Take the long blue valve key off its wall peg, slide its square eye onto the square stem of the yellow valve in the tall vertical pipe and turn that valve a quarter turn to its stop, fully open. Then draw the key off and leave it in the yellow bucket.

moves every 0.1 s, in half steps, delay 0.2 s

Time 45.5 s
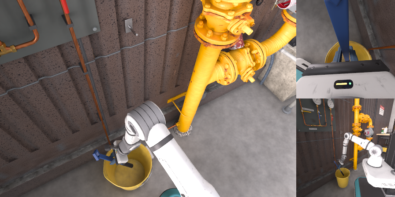C558 R457795339451586485471500596022e501654329

hold
hold
R502522499501500497500
R503552501501500493500
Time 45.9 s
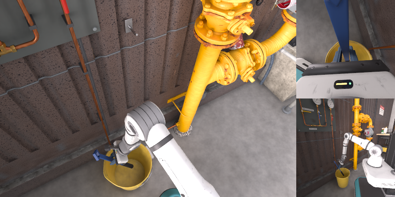C558 R458795339451586485471500596022e501654329

R506580500503500490500
R506594500504500488500
R508604499506500487500
R507604501506500487500
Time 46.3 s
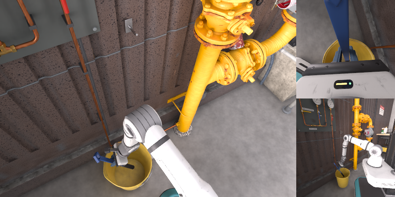C558 R458806339454588486470500596022e499663330

R509602501504502488500
R508600499503502486500
R508586499504500488500
R505566502503500492500
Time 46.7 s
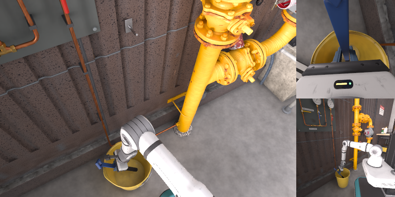C558 R459829339462592488470500596022e495683331

R505544502502500495500
R505528502
R503512501
R502504499
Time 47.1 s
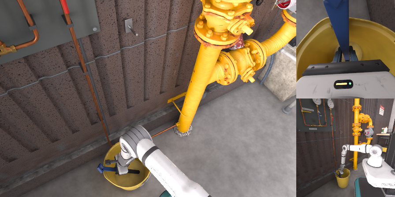C558 R461845339468594490470500596022e493698329

hold
hold
R500494500500500500500
hold
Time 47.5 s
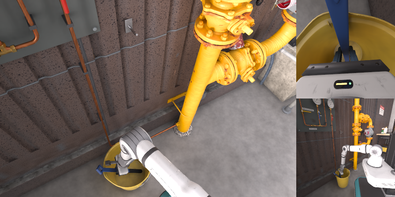C558 R461847339469595491470500595022e493700329

hold
R501496502
R501500502500500500522
hold
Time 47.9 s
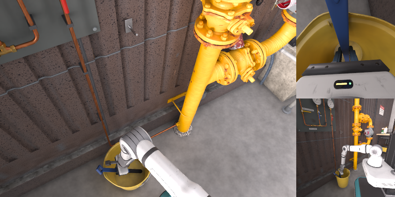C558 R461847339469594490470500595022e493700329

hold
hold
hold
hold
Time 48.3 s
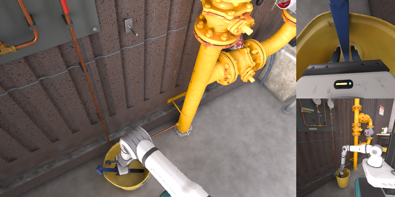C558 R461847339469595490470500595037e493700329

R499498498500500500520
R504484500
R514462503
R522436506
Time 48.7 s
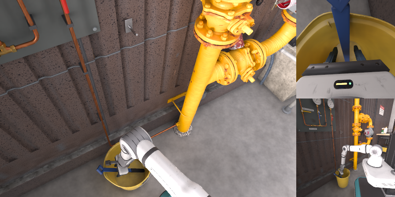C558 R461846339469595490470500595057e493700329

R526414507
R526402507
R524400505
R519400505
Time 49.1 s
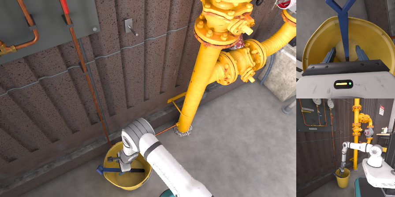C558 R465831341469594491470500596064e495687332

R519400503
R514414503
R512434502
R507460501
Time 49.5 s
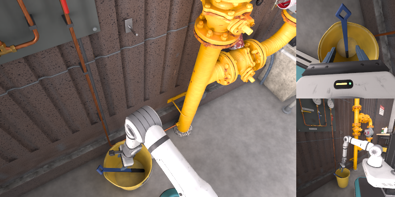C558 R469810342468594491470499596064e500666332

hold
R500498500
hold
hold
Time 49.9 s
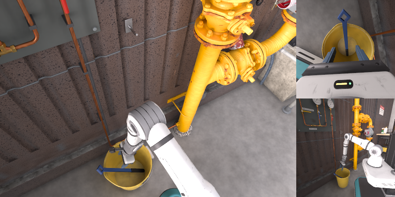C558 R471803342469594490470500595064e502657330

hold
hold
hold
hold
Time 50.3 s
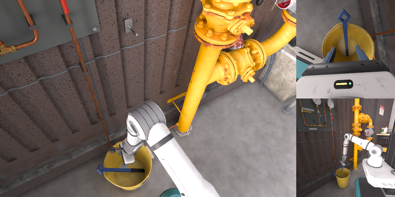C558 R471803342469594490470500595064e502657330

hold
hold
hold
hold
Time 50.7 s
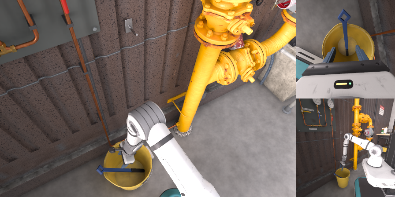C558 R471803342469594490470500595064e502657330

done
